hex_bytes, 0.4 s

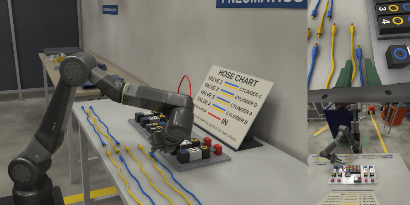R 22 496 1019, -30 70 65, 91 0 42, 24. Base. Camera 551, 0 30 95, 100 -2 0

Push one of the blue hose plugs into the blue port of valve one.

87481BA1483280B7D4C92800800800
